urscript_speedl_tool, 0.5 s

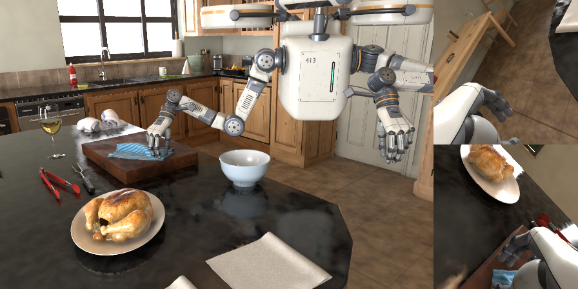R -218 435 1253, 0 100 -3, -54 -2 -84, 30, tips 15 24 125, 24 69 126, 6 70 125, -10 40 66, -22 39 60. L 473 340 922, 4 100 2, -3 -2 100, 30, tips 15 -24 124, 24 -70 125, 6 -70 125, -10 -40 66, -21 -39 60. Camera 511, -1 31 95, 100 2 0

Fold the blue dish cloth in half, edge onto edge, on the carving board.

speedl(in_tool([-0.006, 0.023, -0.047, -0.03, 0.00, 0.11]), a=5) # right
rq_move(175) # right
set_thumb([0.000, 0.000, 0.000]) # right
set_index([0.000, 0.000, 0.000]) # right
set_middle([0.000, 0.000, 0.000]) # right
set_ring([0.000, 0.000, 0.000]) # right
set_little([0.000, 0.000, 0.000]) # right
speedl(in_tool([0.000, 0.000, 0.000, 0.00, 0.00, 0.00]), a=5) # left
rq_move(174) # left
set_thumb([0.000, 0.000, 0.000]) # left
set_index([0.000, 0.000, 0.000]) # left
set_middle([0.000, 0.000, 0.000]) # left
set_ring([0.000, 0.000, 0.000]) # left
set_little([0.000, 0.000, 0.000]) # left
